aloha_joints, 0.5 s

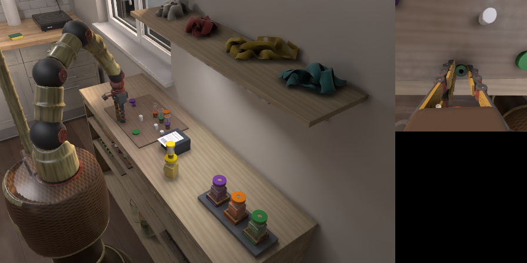R joints -39 25 36 84 1 35 39, 487 370 36, 0 0 -100, -1 -100 0, 24. Torso joints 272. Base. Camera -130 -1107 1112, 50 63 -60, 79 -61 2
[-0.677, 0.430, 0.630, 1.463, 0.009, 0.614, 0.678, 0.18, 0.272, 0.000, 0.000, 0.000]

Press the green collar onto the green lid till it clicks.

[-0.675, 0.412, 0.627, 1.475, 0.009, 0.623, 0.675, 0.09, 0.272, 0.000, 0.000, 0.000]
